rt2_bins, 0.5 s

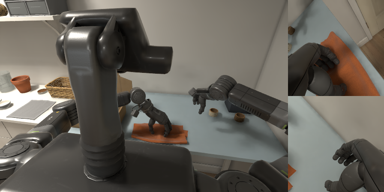R 572 -223 123, 17 5 -98, 95 26 18, 48, tips 15 15 125, 21 78 126, 4 78 125, -12 79 121, -28 81 109. L 477 -44 15, 0 0 -100, 6 100 0, 45, tips 15 -17 124, 21 -77 125, 4 -77 125, -13 -76 121, -27 -78 109. Base. Camera -105 -104 567, 84 19 -50, 19 -98 -4

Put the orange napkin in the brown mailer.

0 128 128 128 128 128 128 127 128 128 128 128 128 128 128 128 128 128 128 128 128 128 128 128 128 128 130 127 128 175 128 125 128 128 131 128 128 133 127 128 134 128 128 134 128 128 128 128
